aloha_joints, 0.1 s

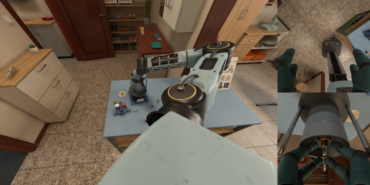R joints 67 105 -86 124 49 -59 -13, 403 -519 221, 41 -37 -83, 67 75 0, 24, tips 18 -19 131, 19 21 131, -19 10 128, -19 -10 128. L joints 153 30 -127 82 -40 101 -51, 441 181 560, 0 0 -100, 0 -100 0, 112, tips 19 66 131, 19 -66 131, -19 -66 131, -19 66 131. Torso joints 800. Base. Head -57 50. Camera 95 -66 696, 35 -54 -77, -83 -55 0
[2.677, 0.521, -2.224, 1.434, -0.692, 1.757, -0.895, 1.00, 0.019, 0.066, 0.131, 0.019, -0.066, 0.131, -0.019, -0.066, 0.131, -0.019, 0.066, 0.131, 1.162, 1.829, -1.509, 2.161, 0.853, -1.029, -0.220, 0.22, 0.018, -0.019, 0.131, 0.019, 0.021, 0.131, -0.019, 0.010, 0.128, -0.019, -0.010, 0.128, 0.800, 0.000, 0.000, 0.000, -0.988, 0.870]

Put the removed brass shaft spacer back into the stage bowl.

[2.677, 0.521, -2.224, 1.434, -0.692, 1.757, -0.895, 1.00, 0.019, 0.066, 0.131, 0.019, -0.066, 0.131, -0.019, -0.066, 0.131, -0.019, 0.066, 0.131, 1.162, 1.829, -1.509, 2.162, 0.852, -1.029, -0.219, 0.22, 0.018, -0.021, 0.131, 0.019, 0.020, 0.131, -0.019, 0.014, 0.129, -0.019, -0.015, 0.129, 0.800, 0.000, 0.000, 0.000, -0.988, 0.870]
